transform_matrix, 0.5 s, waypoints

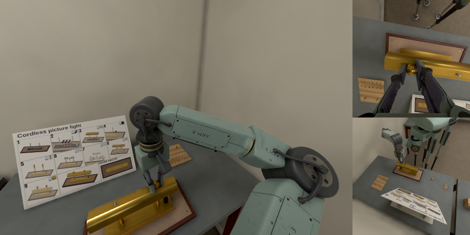R 506 95 166, 0 0 -100, -64 77 0, 23. Base. Camera 248 7 518, 91 7 -41, 8 -100 0
matrix: -0.768 -0.641 0.000 0.506 -0.641 0.768 0.001 0.095 0.000 0.001 -1.000 0.166; gripper: 0.023
base: 0.000 0.000 0.000

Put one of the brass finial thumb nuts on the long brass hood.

matrix: -0.961 0.277 0.000 0.507 0.277 0.961 0.001 0.095 0.000 0.001 -1.000 0.165; gripper: 0.015
